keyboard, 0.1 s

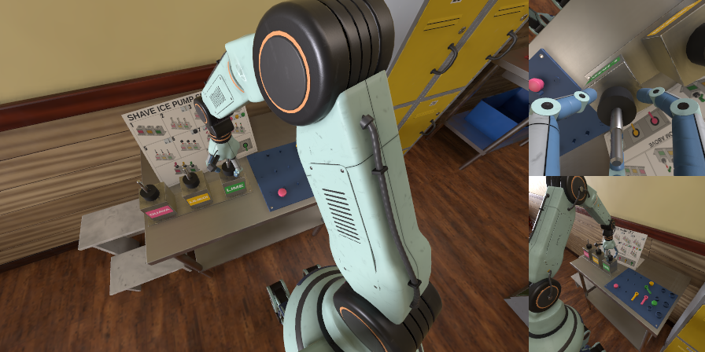R -124 572 414, 0 100 0, -71 -1 70, 59, tips 0 -38 147, 33 19 147, -32 19 147. Base. Head -21 57. Camera 703, 0 84 55, 100 0 0

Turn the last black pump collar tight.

> q12
